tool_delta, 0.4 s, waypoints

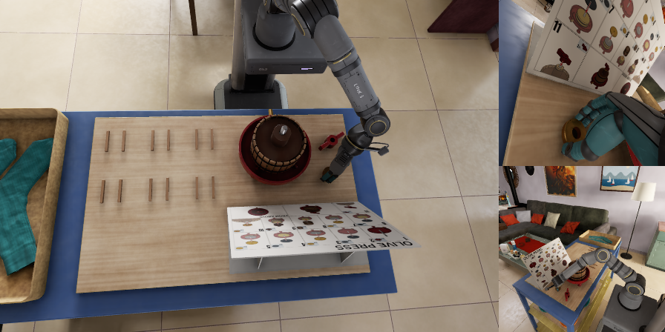R 327 848 255, -1 100 -1, -65 -2 -76, 35, tips 13 11 104, 18 59 106, 3 59 105. Base. Camera 1692, 8 95 31, 100 -9 0

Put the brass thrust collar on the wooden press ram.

R499501462500500500485t501510500i499494499m501495499
